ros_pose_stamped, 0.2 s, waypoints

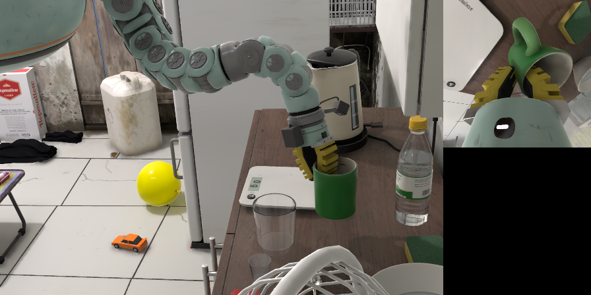R 415 -410 117, 1 -31 -95, 8 -95 31, 3. Camera -311 -1136 687, 51 74 -44, 80 -60 -7
pose: {position: {x: 0.4151, y: -0.4096, z: 0.1175}, orientation: {x: 0.986, y: 0.042, z: -0.001, w: 0.159}}
gripper: {position: 0.0026}

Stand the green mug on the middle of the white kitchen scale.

pose: {position: {x: 0.4297, y: -0.3634, z: 0.1149}, orientation: {x: 0.983, y: 0.104, z: 0.012, w: 0.153}}
gripper: {position: 0.0002}
